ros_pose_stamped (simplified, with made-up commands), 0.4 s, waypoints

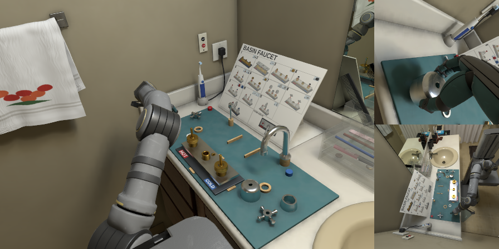R 560 -326 62, 0 0 -100, 50 -87 0, 48, tips 13 10 105, 20 71 106, 5 70 105. Base. Camera -302 -14 630, 77 -35 -54, -47 -87 -11
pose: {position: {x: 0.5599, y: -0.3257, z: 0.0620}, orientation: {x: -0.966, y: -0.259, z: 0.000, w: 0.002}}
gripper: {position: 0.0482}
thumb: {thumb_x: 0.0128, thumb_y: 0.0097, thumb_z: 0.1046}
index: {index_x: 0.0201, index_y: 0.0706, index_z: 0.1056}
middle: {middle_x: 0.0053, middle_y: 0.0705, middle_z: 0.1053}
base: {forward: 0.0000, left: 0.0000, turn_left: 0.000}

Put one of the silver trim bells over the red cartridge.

pose: {position: {x: 0.4131, y: -0.3466, z: 0.1616}, orientation: {x: -0.961, y: -0.277, z: 0.001, w: 0.002}}
gripper: {position: 0.0340}
thumb: {thumb_x: 0.0134, thumb_y: 0.0232, thumb_z: 0.1031}
index: {index_x: 0.0193, index_y: 0.0636, index_z: 0.1054}
middle: {middle_x: 0.0054, middle_y: 0.0639, middle_z: 0.1042}
base: {forward: -0.0001, left: -0.0001, turn_left: 0.000}
